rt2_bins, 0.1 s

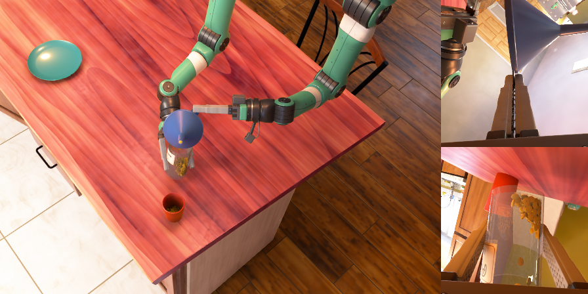R 462 -101 90, 75 61 -25, -66 72 -21, 68. L 357 -101 257, 45 -89 -3, 68 33 66, 1. Base. Camera 1049 264 1355, -48 -19 -86, -47 88 6

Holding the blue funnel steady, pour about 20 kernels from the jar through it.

0 128 128 128 128 128 128 70 127 127 125 135 115 128 255 128 128 128
